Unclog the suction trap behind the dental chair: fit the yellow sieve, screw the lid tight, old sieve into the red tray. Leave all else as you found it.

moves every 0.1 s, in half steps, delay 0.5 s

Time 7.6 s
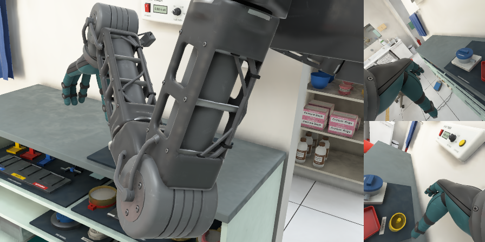C520 R529579546492600502454495589096t515488623i521606624m504606625r487607622e629552494 L458569462500600507569505428096t515512623i521394624m504394625r487393622e500560363

hold
Rm500498500
Ri498500500m500481499r500489501
Ri496500500m500456485r500458494
Ri495500500m502445462r502437467
Rm502459456r503449447
Ri498500500m502482469r502477457
Rr501496479
Rm500499493r500499493
Rt500501500i500499500r500500495
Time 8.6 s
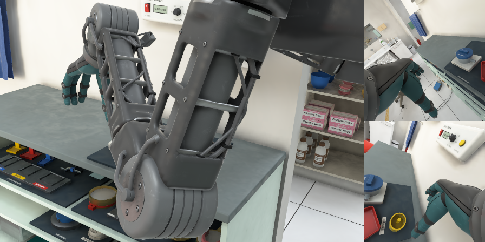C520 R529579546492600502454495589086t515488623i518605624m504573618r487578620e629552494 L458569462500600507569505428096t515512623i521394624m504394625r487393622e500560363

R504504490501506501500t500512501i500489501 L504504501497508500500
R510510474503516503500t500514501i500488501 L510508501495520503500
R522520445506530511500t500515501i500485501 L521518500486538506500
R533530417511542518500t500513500i500486500 L533528502482560508500
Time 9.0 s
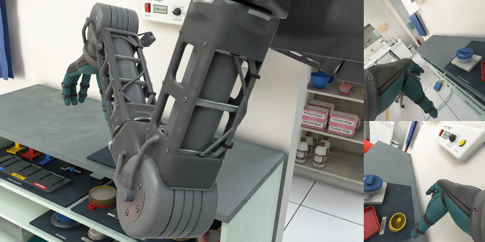C520 R529579546492600502454495589072t515488623i516605624m506544579r490540571e629552494 L458569462500600507569505428096t515512623i521394624m504394625r487393622e501560363

R542534401513548525500t500513500i500487500e546468367 L540534500479574508500
R543534397515548532500t500513500i500488500e562446408 L541534499479578508500
R545534401517542539500t500512500i500488500e570434436 L544534504482578505500
R546538399520532544500t500510500i500488500e565432456 L546538503483578501500
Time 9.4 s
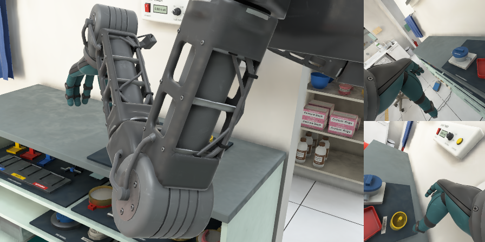C520 R530580542491599504462492592054t515500624i516594625m506544575r490540566e629552490 L459570462499600504562504421096t515512623i521394624m504394625r487393622e499560362

R545538398523520547500t500509500i500489500e558434471 L545540500486578498500
R545538401526508549500t500509500i499496500e546444487 L545538500490578496500
R537534416523498547500t500503500i499496500 L547538501494580492500
R526524438516492536500t500504500e520486529 L548542500496580489500
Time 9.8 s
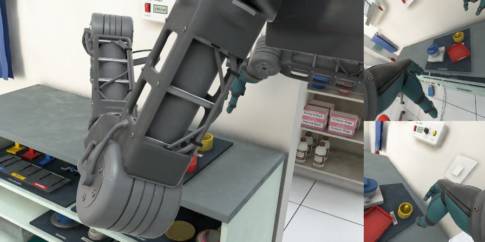C520 R539587523475595519497479598030t515515624i516578625m506543575r490540566e638547466 L467577463491599491514493401096t515512623i521394624m504394625r487393622e490556359

R514512469510494522500t500506498i501492498m500500499r500500499e511500536 L548544500500578484500
R505506491505496510500t500501500i500499500m501500500 L552546501503576479500
R501502499t499500500 L547542499507566477500
R500500500t500498501 L535532499506548481500
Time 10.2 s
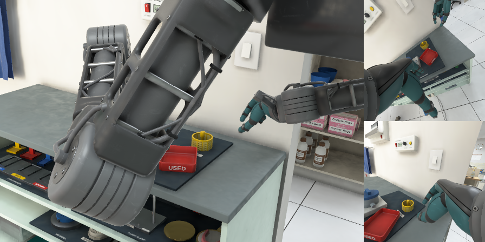C520 R547594502449577538518466592014t515527625i515567625m506543575r490540566e650533459 L477585463485598489458484411096t515512623i521394624m504394625r487393622e482552360

Rm499500500r500500501 L520520499505526488500
Rm499500500 L510508501502510494500
L501502499
hold
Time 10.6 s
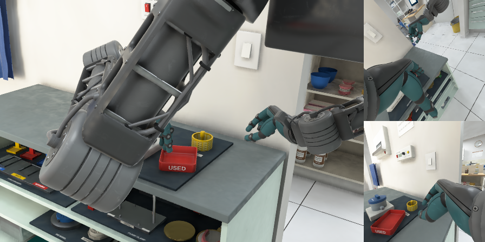C520 R549596496437567540519463591008t515530624i516563625m507543574r490540566e653532464 L488594463493600496415492447096t515512623i521394624m504394625r487393622e478550366

hold
R500494500 L500494500
R500482500e499482499 L500482500e504486501
R500468500e499466499 L500468500e506468502
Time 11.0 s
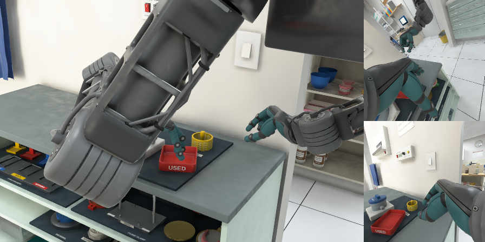C520 R549596496438567540519463591010t515529625i515565626m506543574r490540566e653532464 L492598463500600500407500463096t515512623i521394624m504394625r487393622e478551369

R500462500e497458500 L500462500e504458501
R500468500e499466501 L500468500e500464500
R500480500e500480500 L500480500e500480500
hold
hold
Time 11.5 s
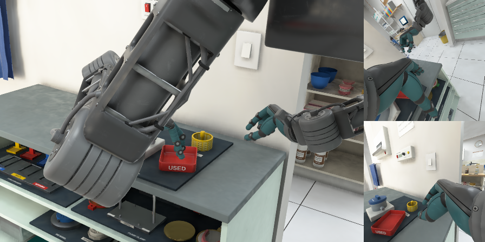C520 R549594496438567540519463591010t515529625i515565626m506543574r490540566e653530464 L492596463500600500407500462096t515512623i521394624m504394625r487393622e478550369

hold
B503500496
B511500486
B522501472
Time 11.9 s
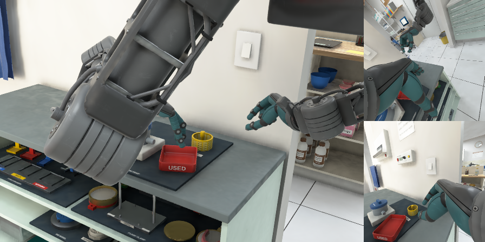C520 R549587496438567540519463591010t515529625i515565626m506543574r490540566e653523464 L492590463500600500407500462096t515512623i521394624m504394625r487393622e479543369

B533502458
B542503447
B549505438
B554508430
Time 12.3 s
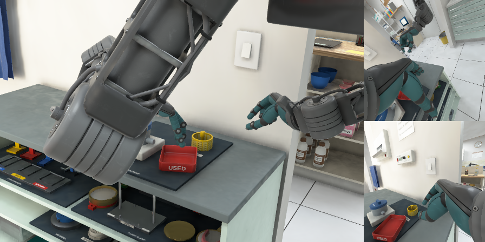C520 R549587496438567541519463591010t515529625i515565626m506543574r490540566e653523464 L492590464500600500407500463096t515512623i521394624m504394625r487393622e478543369

B557511425
B557514422
B555517422
B551519424
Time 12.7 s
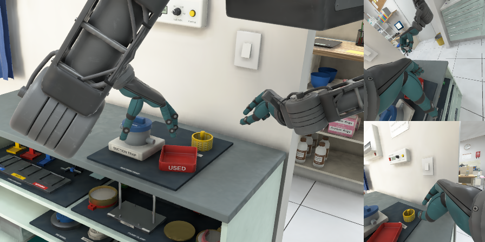C520 R547587505444567548531463588010t515529625i515565626m506543574r490540566e647523461 L486590480500600500403500475096t515512623i521394624m504394625r487393622e463543386

B546520429
B539520436
B531518446
B523515457
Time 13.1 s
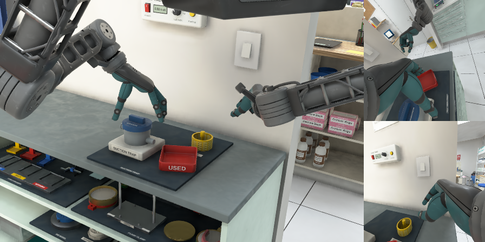C520 R543587517455567559549463579010t515529625i515565626m506543574r490540566e631523452 L478590506500600500400500497096t515512623i521394624m504394625r487393622e436543418

B516511469
B509506482
hold
hold
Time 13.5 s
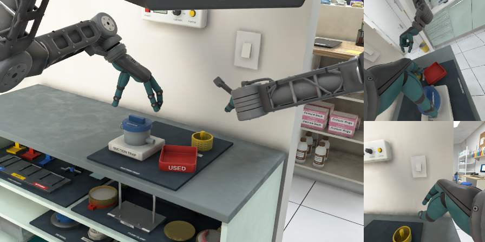C520 R540587523467567567563463568010t515529625i515565626m506543574r490540566e614523443 L474590524500600500401500515096t515512623i521394624m504394625r487393622e415543450

hold
hold
hold
hold
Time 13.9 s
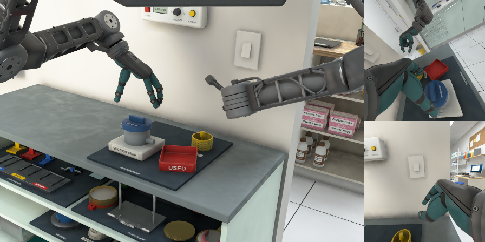C520 R540587525474567570569463562010t515529625i515565626m506543574r490540566e605523438 L474590533500600500403500525096t515512623i521394624m504394625r487393622e408543465

L498516498
L498534496
L499546494
L499548494
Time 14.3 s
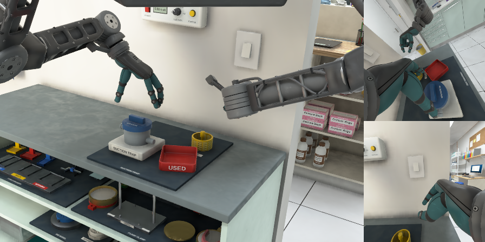C520 R540587525474567569569463562010t515529625i515565626m506543574r490540566e605523437 L474590532500600500403500525096t515512623i521394624m504394625r487393622e408543464

L498546496
L500540498
L500530500
L500522500
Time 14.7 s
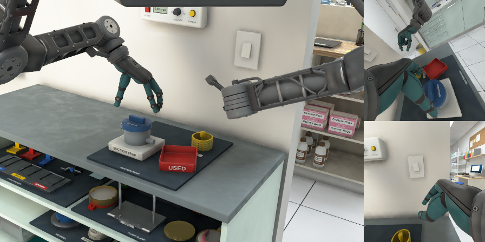C520 R540587525474567569569463562010t515529625i515565626m506543574r490540566e605523437 L474594532500600500403500525096t515512623i521394624m504394625r487393622e408543464

L500512500
L500504500
hold
hold
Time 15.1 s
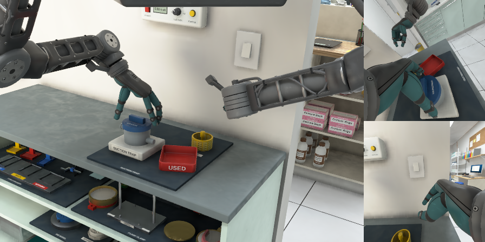C520 R540587525474567569569463562010t515529625i515565626m506543574r490540566e605523437 L474603531500600500403500525096t515512623i521394624m504394625r487393622e410545463

Lt500489501i500511501m500512500r500512500
hold
Lt500487501i500513500m500512500r500511500
Lt500488500i500511500m500512500r500512500
Lt500491501i500504501m500502500r500505500
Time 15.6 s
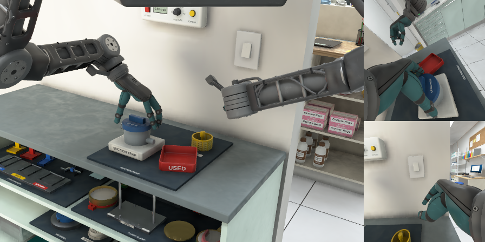C520 R540587525474567569569463562010t515529625i515565626m506543574r490540566e605523437 L474605531500600500403500525096t515512623i521394624m504394625r487393622e411545463

Lt501472500i499513502m500507500
Lt502454495i499523500m500512499r500503500
Lt502450492i499527499m501515499r500507500
L502500500500474500500i499529498m501517498
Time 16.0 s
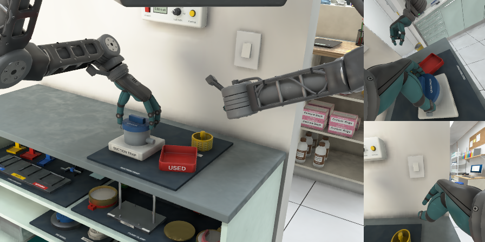C520 R540587525474567569569463562010t515529625i515565626m506543574r490540566e605523437 L474605531500600500403500525081t515501624i521406625m504404625r488406622e411545463

L506500501500428502500r501508500
L508500501502394502500t504451491m500517499
L508500505502382500500i498527498e528524386
L508500505502380500500e560528385
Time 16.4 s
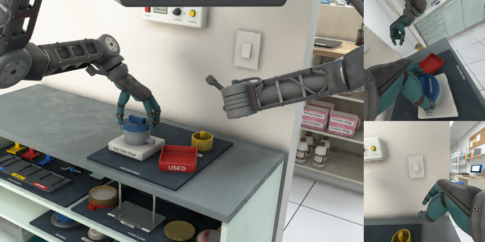C520 R540587525474567569569463562010t515529625i515565626m506543574r490540566e605523437 L474605531500600500403500525078t516499625i521406626m503405625r487409622e411545463

L510500505502382500500e596528392
L509500507502386500500e631524401
L509498507502386500500e668514414
L507498509502388502500
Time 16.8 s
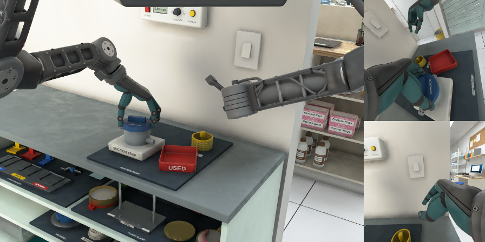C520 R540587525474567569569463562010t515529625i515565626m506543574r490540566e605523437 L475605531499600499404499472077t514499625i522408626m505405625r487410622e410547451

L507498507500394502500e674484463
L505498507500398502500e617486496
L503500506500400502500e556496525
L501498506500398502500e520508550
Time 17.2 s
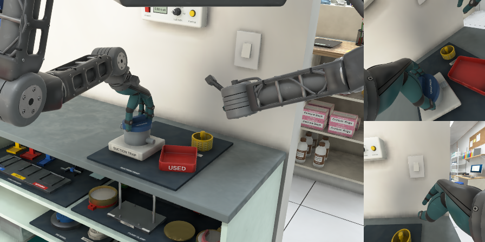C520 R540587525474567569569463562010t515529625i515565626m506543574r490540566e605523437 L475605532500600499448500415077t515500625i522408626m504406625r487411622e428553429

L501498506500392502500e505514577
L499498506500386502500e499516600
L499498506502412502500t506450491e496510586
L500498504500456502500
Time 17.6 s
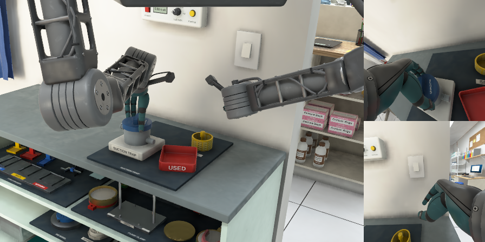C520 R540587525474567570569463562010t515529625i515565626m506543574r490540566e605523437 L475605533500600499531499405077t514499625i522408626m504406625r487411622e460551420

L502498502
hold
Lt504453493i498526499m500515499
L502498502t502477500i499512501m500507500r501503500e492502503
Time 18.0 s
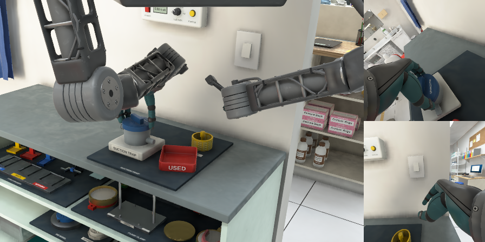C520 R540587525474567570569463562010t515529625i515565626m506543574r490540566e605523437 L475605534500600500589500454077t514499625i522408626m504406625r487410622e462553434

L500500500500504500500t500501500i501500500m500499500r500499500e482504502
L500500500500506500500t500502500i500498500m500498500r500497500e474504504
L500500500500508500500t499504500i500496500m500496500r500495500e472504504
L502502498500536500500t499508499i500492500m500490500r500486500e449506489
L504502496500576500500t499509498i500493500
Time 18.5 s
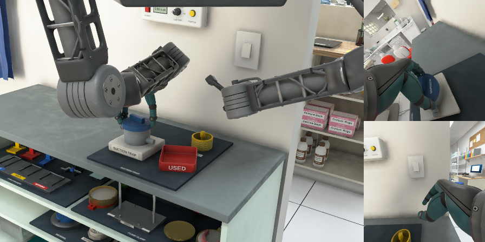C520 R540587525474567569569463562010t515529625i515565626m506543574r490540566e605523437 L474605534500600499593500463077t515499625i521408626m504406626r487411622e463554440

L503502492500604500500t500506499i500494499m500495500r501491500
L503500492500612500500t500502500
L501500494500614498500
L501500494498614498500
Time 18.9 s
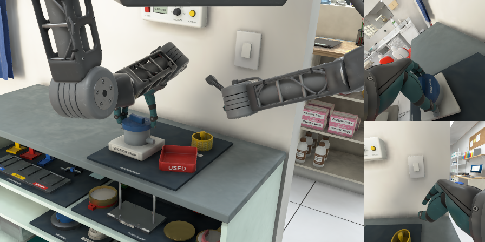C520 R540587525474567569569463562010t515529625i515565626m506543574r490540566e605523437 L474605534500600500592500460084t516503625i521405626m504403626r487408622e458554441

L499500494498614498500
L497500494500614498500
L494500495500612498500
L492498495498604498500
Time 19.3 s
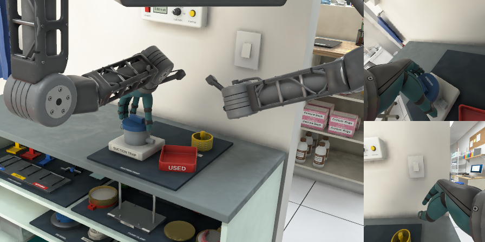C520 R540587525474567569569463562010t515529625i515565626m506543574r490540566e605523438 L475605533499600500548500412096t515511623i521397625m504395626r487395622e437555434

L492498499498598498500
L492498499498594496500
L492500501498592498500
L494500501498594498500
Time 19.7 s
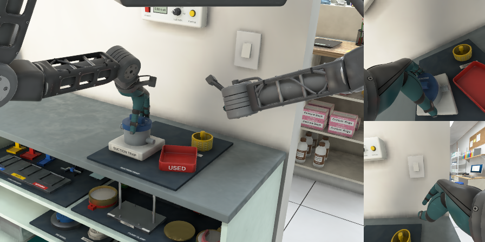C520 R540587525474567569569463562010t515529625i515565626m506543574r490540566e605523438 L476606531499600500468499405096t515510624i521396625m503395626r488395622e409547440

L496498502498598498500
L496498504498602498500
L496498504498608500500
L498498504498614500500
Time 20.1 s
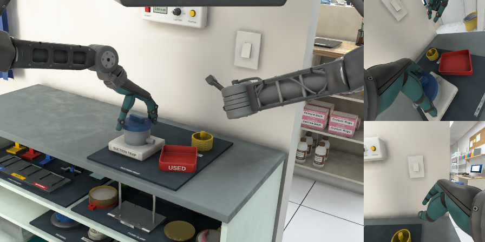C520 R540587525474567570569463562010t515529625i515565626m506543574r490540566e605523437 L475606530499600500413499450096t515510624i521396625m503395626r488395622e392533459

L497498506496616500500
L497498506498614500500
L499498508498614500500
L499498506498616502500e576476571
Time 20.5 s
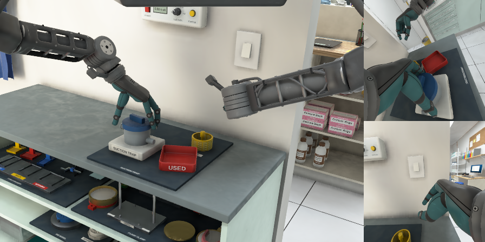C520 R540587525474567570569463562010t515529625i515565626m506543574r490540566e605523437 L473606530500600501402499518096t515510624i521396625m503395626r488395622e393527475

L501498508500616502500e570464568
L501498508500614502500e563464556
L501498508498614502500e556470543
L503498506498590502500e538480527
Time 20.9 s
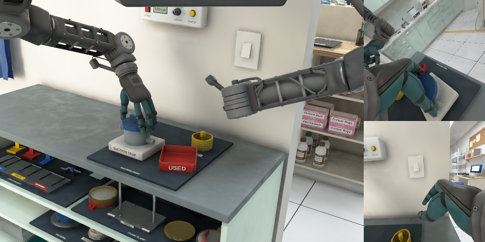C520 R540587525474567570569463562010t515529625i515565626m506543574r490540566e605523437 L472606531500600501445500584096t515510624i521396625m503395626r488395622e406525492

L502498502500546500500
hold
L500500500
hold
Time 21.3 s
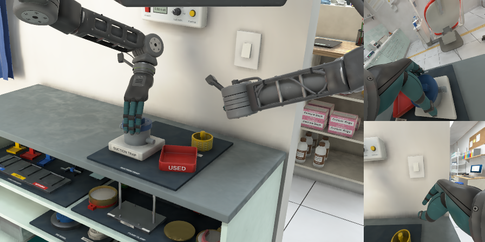C520 R540587525474567570569463562010t515529625i515565626m506543574r490540566e605523437 L472606532500600500525499597096t515510624i521396625m503395626r488395622e420519506

hold
L506498499t500492501i500505501m501505500r500505500
L510498499t500486501i500511501m501511500r500511500
Li500510500m500511500r500511500
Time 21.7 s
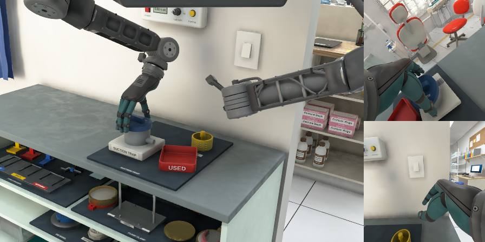C520 R540587525474567569569463562010t515529625i515565626m506543574r490540566e605523437 L472606533500600500561500579096t515510624i521396625m503395626r488395622e425517509

L504500500t500490500i500506499m500511500r500511500
Lt499500500i500495499m500499500r500503500
L502498500500492500500t500482501i499505502m500503500
L500498498500454500500t501463498i499518502m500509500
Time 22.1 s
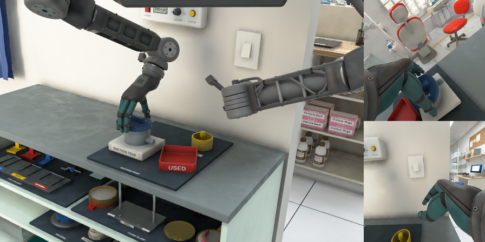C520 R540587525474567569569463562010t515529625i515565626m506543574r490540566e605523437 L473605533500600500561500579096t515509624i521398625m504396626r488396622e425517509

L497500494500412500500t503451492i499527501m500516499
L495500492500390500500r500501500e451522466
L497502490500386500500t502453491i499526500m500517498r500502500e437520458
L499502488500386500500r500501500e428520448
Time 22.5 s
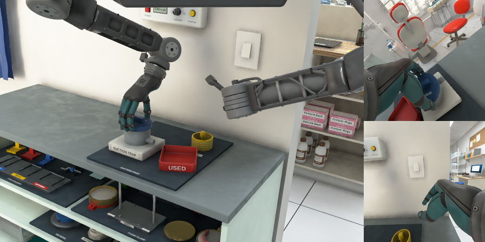C520 R540587525474567569569463562010t515529625i515565626m506543574r490540566e605523437 L474605533500600500561500579081t515501624i522405626m504405626r488409622e426517509

L501502488500384500500r500506500e423522435
L503502488500384500500r500506500e422520425
L505502488500384498500e423518417
L505502490500384498500t503452491r500502500e427514413
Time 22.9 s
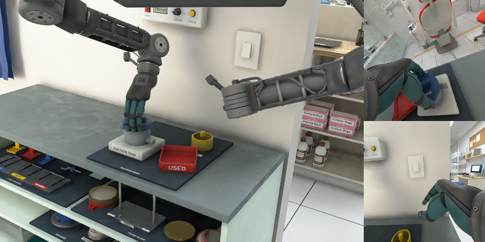C520 R540587525474567570569463562010t515529625i515565626m506543574r490540566e605523437 L474605533500600500514500599077t516497625i522405627m504404626r488407622e420520505

L505502492502386500500
L507502495502388500500
L508502495502390498500e475534393
L508504495502396498500e500552386
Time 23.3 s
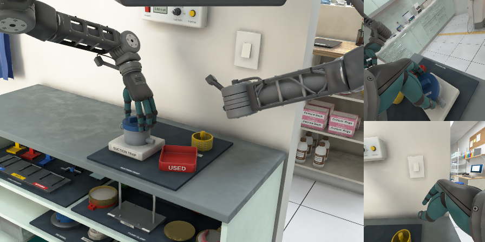C520 R540587525474567569569463562010t515529625i515565626m506543574r490540566e605523438 L473605532499600500436499577077t515498625i522406627m504405625r487409622e405524493

L508504497502400500500e517554395
L508504499502402500500m501516499r501504500e535554405
L510504499502402500500e559560405
L510502501502400500500
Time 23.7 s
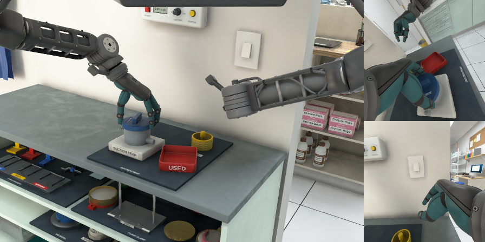C520 R540587525474567569569463562010t515529625i515565626m506543574r490540566e605523438 L474605531499600500400499505077t515497625i522406626m504405625r487409622e392526475

L508502503502392502500
L506502505502386502500
L505502507502384502500e649550445
L501502506502384502500e643534476
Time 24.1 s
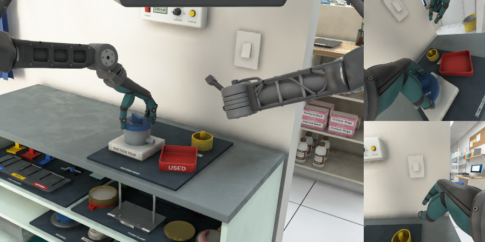C520 R540587525474567569569463562010t515529625i515565626m506543574r490540566e605523437 L475605531500600499423500437077t515497625i522406626m504405625r487408622e395537454

L499502506500384502500e638522502
L497502506500384502500e626514527
L495502506500384504500e612506550
L496502504500398504500e585500560
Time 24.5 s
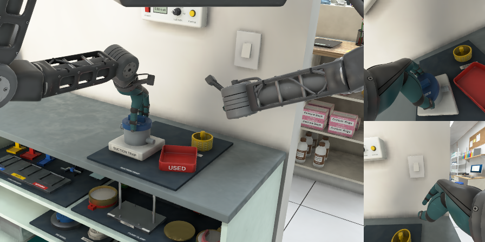C520 R540587525474567569569463562010t515529625i515565626m506543574r490540566e605523437 L475605532500600499478500402077t514497625i522406626m504404625r487408622e416550436

L496500502500440504500
L496500500500478502500
hold
hold
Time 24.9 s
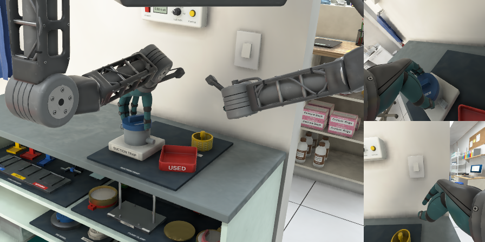C520 R540587525474567570569463562010t515529625i515565626m506543574r490540566e605523437 L475605533501600500566499425077t515497625i522406626m504404625r487408621e444555435

L500500500500502502500t501468497i498516501m501511500r500502500e489500507
L500500500500504502500t500492500i499504500m500503500r500501500e481502508
L500500500500506500500t500502500i500499500m500499500r500498500e475502508
L502500498500516500500t500503500i501497500m500496500r500496500e468502503
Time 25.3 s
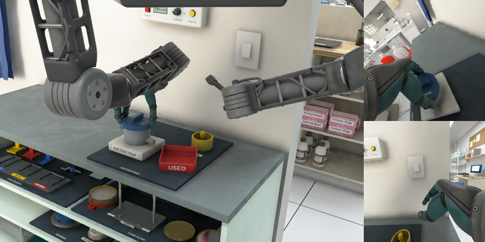C520 R540587525474567570569463562010t515529625i515565626m506543574r490540566e605523437 L475605533500600500593500463077t516497625i522406626m504405625r487408621e455555442

L502500498500552500500t499507500i500497500m500493500r500490500
L504502496500590500500t499511499i500493499m500491500r500488500
L501502492498610500500i499492498m500495500r500492500
L503500494498614500500i499495499r500496500
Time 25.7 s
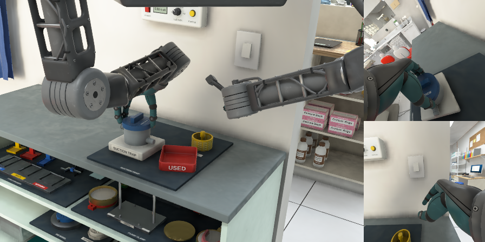C520 R540587525474567569569463562010t515529625i515565626m506543574r490540566e605523437 L475605533500600500593500462078t516498625i521405626m504404625r487408621e454555443

L502498496500614498500t500501500i499500500m500501500
L501498494500614498500
L497498494500614498500e366442542
L496498496498614498500
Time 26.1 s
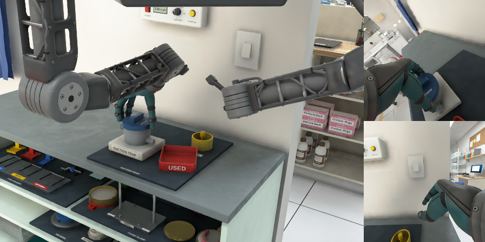C520 R540587525474567569569463562010t515529625i515565626m506543574r490540566e605523438 L475605533500600500574500433092t515506625i522400626m504397625r487399622e441555441

L494498497498606496500
L496498500498598496500
L496498500498594498500
L494496503498590498500
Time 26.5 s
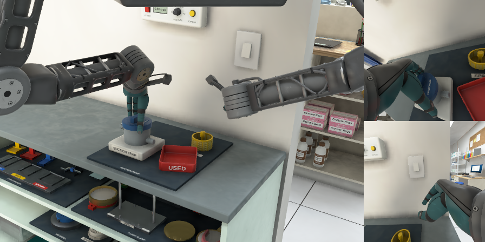C520 R540587525474567569569463562010t515529625i515565626m506543574r490540566e605523438 L476605532499600500501500400096t515511623i521396625m504395625r487395622e414549440

L494498503498588498500
L496498502498588498500
L498498502498590498500
L498498502498596498500
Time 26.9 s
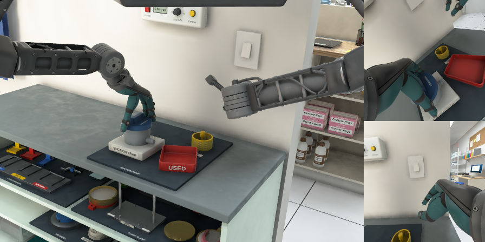C520 R540587525474567569569463562010t515529625i515565626m506543574r490540566e605523437 L475605530499600500431499428096t515511624i521396625m504396625r487395622e393535455

L500498502498606498500
L500496504498612500500
L501496506498616500500
L499498506498616500500
